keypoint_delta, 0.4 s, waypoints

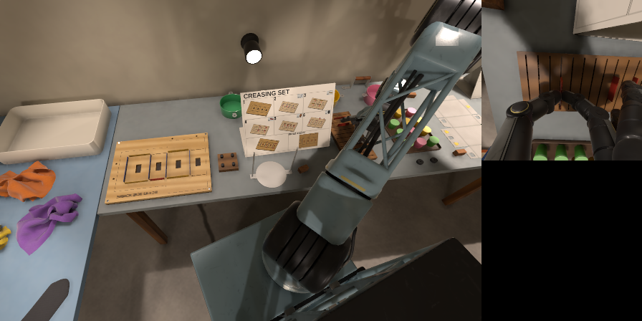R 553 851 697, -1 100 4, -19 -4 98, 0, tips 0 -12 175, 30 111 168, 0 8 177, -30 110 169. Base. Head -25 56. Camera 922, 0 83 55, 100 0 0

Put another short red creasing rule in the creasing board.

R493474492t500511495i500487507m500485492r500493504 B500500500
